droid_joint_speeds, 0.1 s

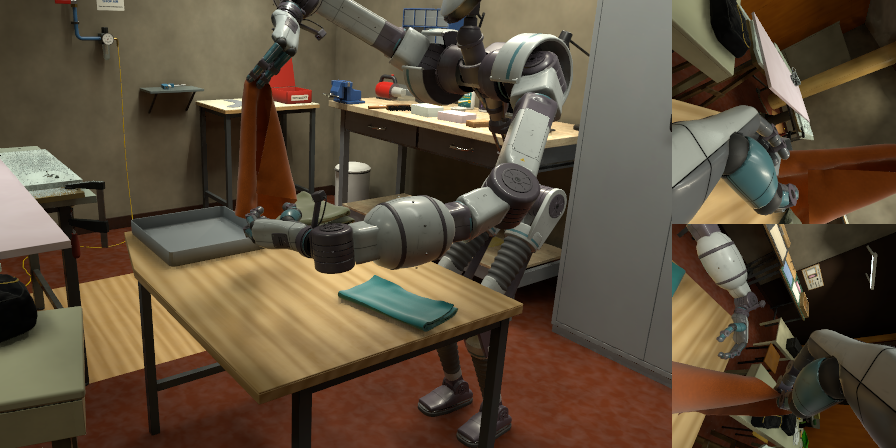R joints 153 32 -111 102 82 -43 -4, 816 5 1224, 58 -21 -79, 33 94 0, 0, tips 18 52 153, 31 61 155, 5 64 156. L joints 83 33 -49 51 140 -74 12, 862 161 946, -48 -87 7, -83 48 27, 40, tips 21 -27 153, 30 -88 155, 6 -88 154. Torso joints 421. Base. Camera 1519 1389 1372, -53 -79 -31, -83 55 3

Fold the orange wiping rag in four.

[0.00, 0.00, 0.00, 0.00, 0.00, 0.00, 0.00, 1.00, 0.000, 0.000, 0.000, 0.000, 0.000, 0.000, 0.000, 0.000, 0.000, 0.04, 0.00, -0.11, 0.05, -0.02, -0.07, 0.47, 0.66, 0.000, 0.000, 0.000, 0.000, 0.000, 0.000, 0.000, 0.000, 0.000, 0.000, 0.000, 0.000, 0.00]
